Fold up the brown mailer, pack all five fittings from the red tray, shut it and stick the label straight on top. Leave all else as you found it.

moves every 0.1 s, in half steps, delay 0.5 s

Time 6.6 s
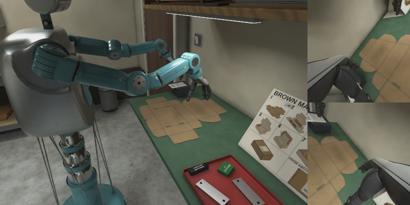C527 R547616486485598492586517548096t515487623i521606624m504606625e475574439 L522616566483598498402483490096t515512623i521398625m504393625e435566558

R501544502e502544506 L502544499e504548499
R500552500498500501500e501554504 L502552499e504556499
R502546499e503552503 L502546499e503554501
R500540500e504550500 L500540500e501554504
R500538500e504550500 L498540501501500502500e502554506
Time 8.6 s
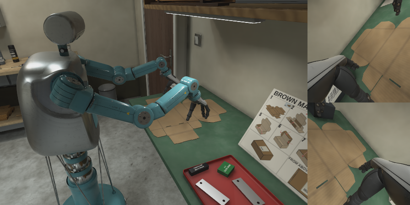C527 R547644486485598491586517548096t515488623i521606624m504606625e477611439 L522644566483599498402483490096t515512623i521398625m504393625e436606560

R496544501 L501544502503500501500
R498526501 L500526500
R498510501
L498506501
hold
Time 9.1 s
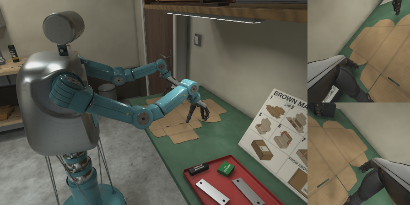C527 R547649486485598491586517549096t515488623i521606624m504606625e476612439 L521649566483598498402483490096t515512623i521398625m504393625e435608560

hold
R485506493 L481506494
R467506487e486528473 L461506487
R451504482e482534458 L444504483499498503500
R442504481499498503500m501497501e483534449 L437504481m501503501e449546528
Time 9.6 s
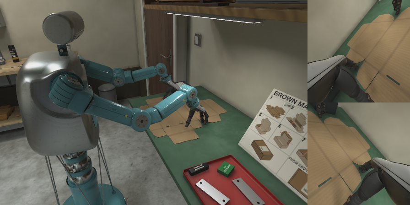C527 R546654487486599492586516549096t515488623i521606624m504606625e474615438 L521654566483599499402483490096t515512623i521398625m504394625e435609559

R440504482m501497501e483530449 L435504482499498503500i500496499m501503501e446536538
R440504482500498504500e479528457 L435504480i501495499m500503501e447534531
R439504480500496504500m500496501 L435504480
R439506480 L435504480500498504500e454528520
R440506482m500496500 L435504480e454524520
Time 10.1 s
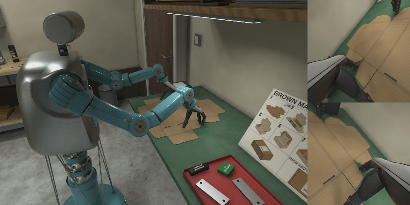C527 R541654485487599492586516549096t515488623i521606624m504609625e472620433 L515654564484599499402484490096t515512623i521397625m504391625e429616561

R442504481498498505500i500499500 L435504482498498505500m501503500e454522515
R449504483 L442504483
R461504487m501497501 L455504487499498503500m501504500
R478502493 L474502493i499499500
R492498497 L490496497m500503501
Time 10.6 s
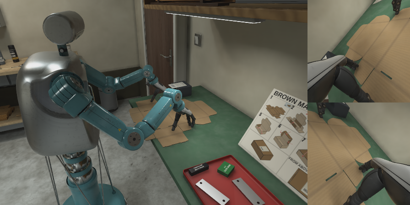C527 R526654480487599492585515551096t515488623i521606624m504608625e465628422 L499654559484599499402484488096t515512623i522394624m504393625e415625568

R502486499 L503484501m500502501
R504474500 L507472502
R504476500m500501500 L505478502i500501500m500498500
R503490501m499502500
hold
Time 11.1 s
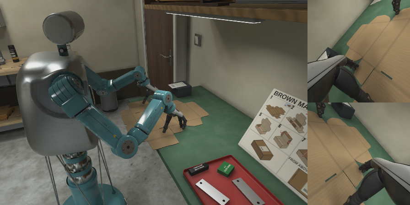C527 R515654477486599492584516552096t515488623i521605624m504606625e460632417 L487654555484599498402484487096t515512623i522394624m505394625e406630570

hold
hold
R512472504t500505501i500498501m500495499 L500476494499504498500
R524448508503502501500t500511501i500492501m500490499 L497456482499508492500
R529452504516516513500t500510501i500491501m500489500 L476462454497518480500
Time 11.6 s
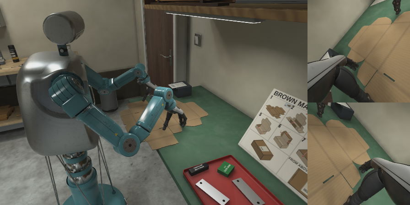C527 R516651477485598491584517552096t515488623i521605624m505605626e462631418 L487651555483599498402483487096t515512623i521394624m505395626e408628571

R525472497530530529500t500511500i500490500m500487500 L448482424495528470500
R522486490538540537500t500512500i500489500m500488500 L432492404495536464500
R520494490540544538500t500512500i500488500m500488500 L428494399493540460500
R520500490542544538500t500506500i500488500m500495500e496504491 L428496399491540460500
R517500489542544538500t500505500i500495500m500495500e494506485 L428498401491540460500
